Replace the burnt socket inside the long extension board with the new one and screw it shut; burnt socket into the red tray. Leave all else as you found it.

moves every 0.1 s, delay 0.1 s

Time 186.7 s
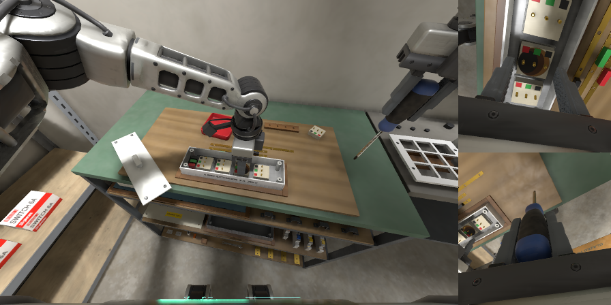C551 R579549314500600500588500453029e624517262 L510601322500600500519500598051e445519309 E500550

L500514500
L500510500
L499505500
hold
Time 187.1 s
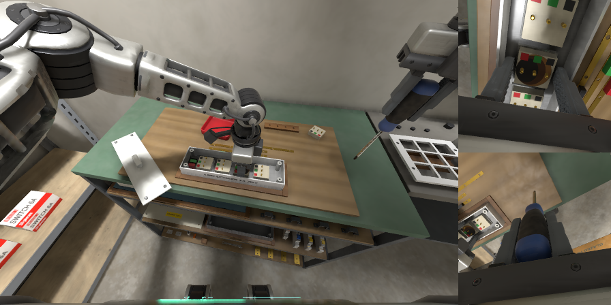C551 R579549314500600500588500453029e624517262 L510606322500600500519500598051e446521309 E500550

hold
L500500500500500501460
L500500500500500501460
L500500500500500500490
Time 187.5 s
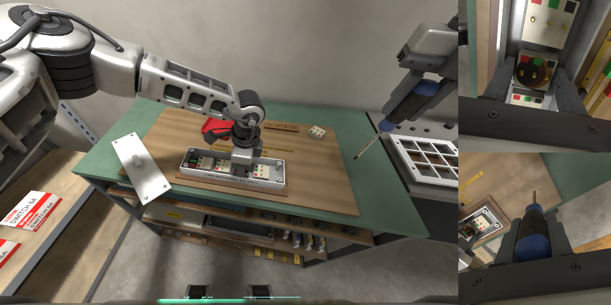C551 R579549314500600500588500453029e624517262 L510606322500600500519500598043e446521309 E500550

L500500500500500500490
L500500500500500500490
hold
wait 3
L500492500
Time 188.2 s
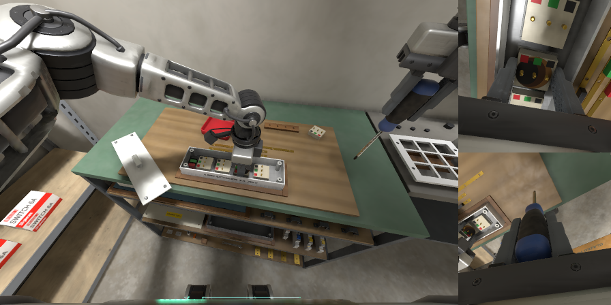C551 R579549314500600500588500453029e624517262 L510606322500600500519500598043e446521309 E500550

L500484500
L499475501
L495472505
L484480518
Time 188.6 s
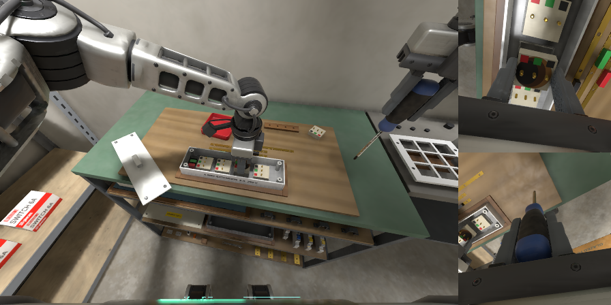C551 R579549314500600500588500453029e624517262 L509597323500600500519500598043e444516308 E500550

L472491531
L465497539
L463500541
L463500541
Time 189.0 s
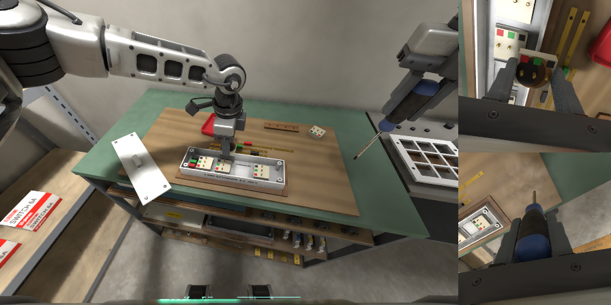C551 R579549314500600500588500453029e624517262 L496594338500600500519500598043e435517308 E500550

L463500541
L463500541
L463500541
L464500540
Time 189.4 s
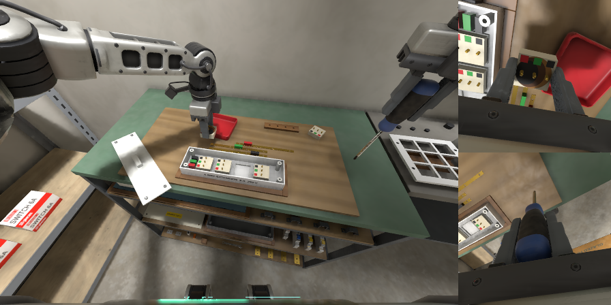C551 R579549314500600500588500453029e624517262 L480594356500600499519501598043e430521307 E500550

L466500538
L474500529
L484500519
L493499509
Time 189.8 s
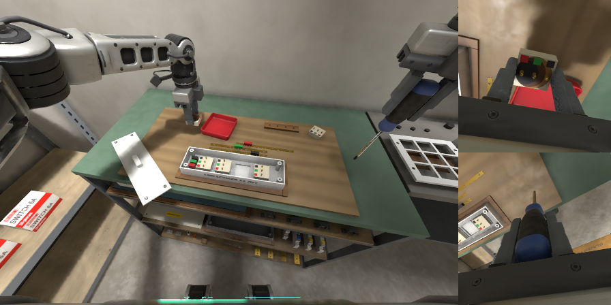C551 R579549314500600500588500453029e624517262 L468595369500600500519500598043e432525308 E500550

hold
L500500500
hold
B500500499
B500500489
B500500472
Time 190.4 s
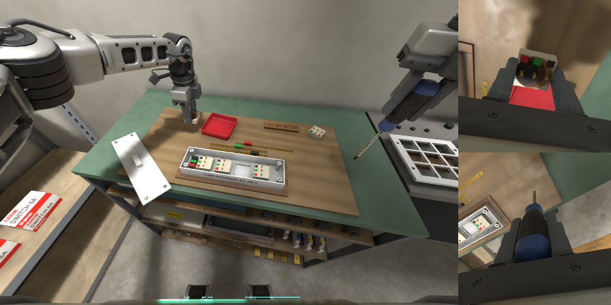C551 R579549314500600500588500453029e624517261 L468594370500600500519500598043e433525309 E500550

R501500499 L502500500 B500500456
R502500499 B500500449
B500500452
B500500465
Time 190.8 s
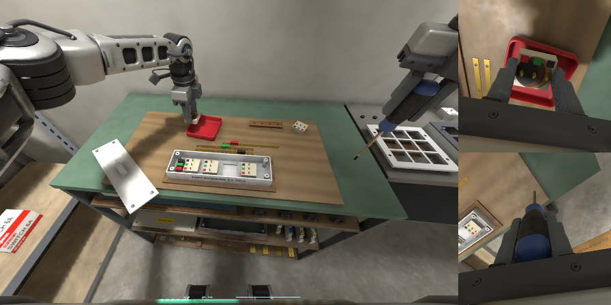C551 R580549314500600500588500453029e625517260 L468595370500600500519500598043e434525309 E500550

B500500485
R498500501 L498500500
hold
hold
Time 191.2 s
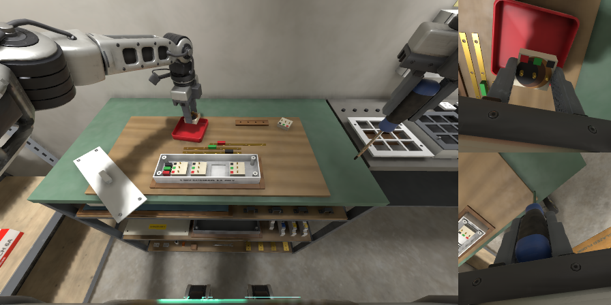C551 R579549314500600500588500453029e624517262 L468595370500600500519500598043e433525308 E500550

hold
L499506500
L497514499
L497522499
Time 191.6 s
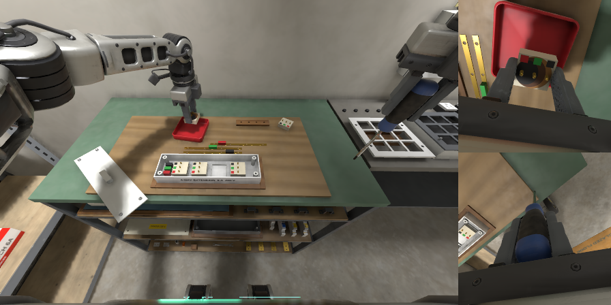C551 R579549314500600500588500453029e624517262 L467596370500600500519500598043e433527308 E500550

L498525500
L499521500
L500513500
L500505500
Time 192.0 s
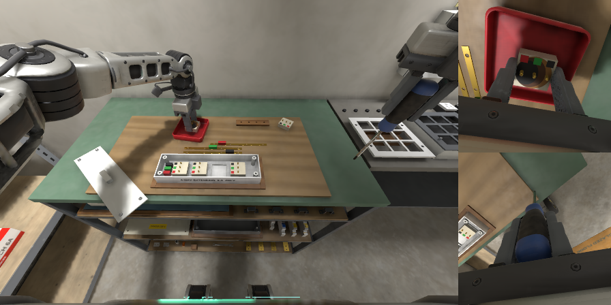C551 R579549314500600500588500453029e624517262 L467606369500600500519500598043e433532308 E500550

L500501500
hold
hold
L500500500500500500510
L500500500500500500508
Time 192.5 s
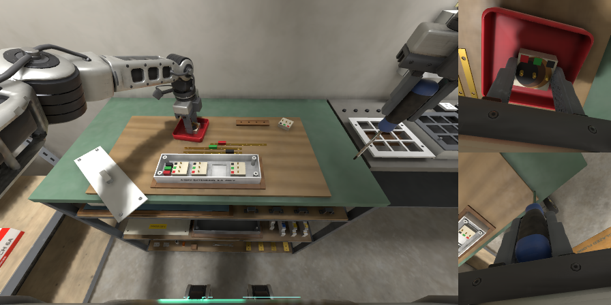C551 R579549314500600500588500453029e624517262 L467606369500600500519500598043e434532308 E500550

hold
hold
L500499500
L500494500
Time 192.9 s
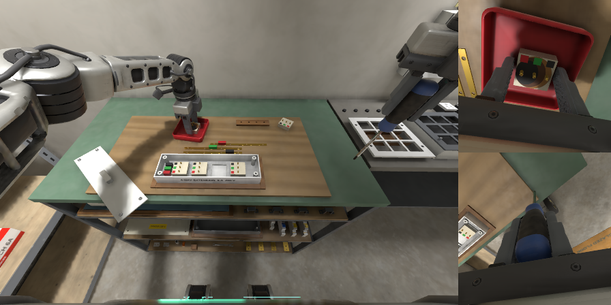C551 R579549314500600500588500453029e624517262 L467606369500600500519500598051e434532308 E500550

L500487500
L498479500
L493475500500501500504
L480481501500507500500
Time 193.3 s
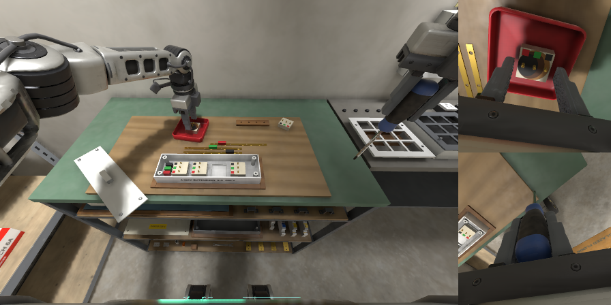C551 R579549314500600500588500453029e624517262 L465598369500600500519500598054e431527308 E500550

L466492502500513500506
L456498503500516500500
L453500502500516500505
L454500502500516500500
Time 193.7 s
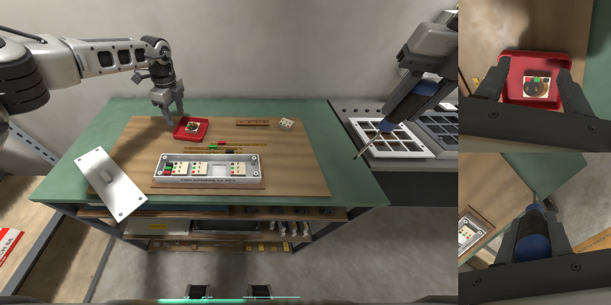C551 R579549314500600500588500453029e624517262 L448596370500600500540500592065e421526305 E500550

L458500502500515500500
L469500502500511500500
L481500501500509500500
L491500501500519501500
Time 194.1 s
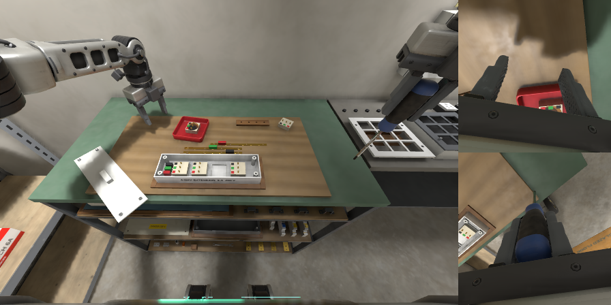C551 R579549314500600500588500453029e624517262 L435596371500600500556500583065e415527303 E500550

L497500500500531501500
L500500500500536500500
L500500500500537500500
L500500500500538500500
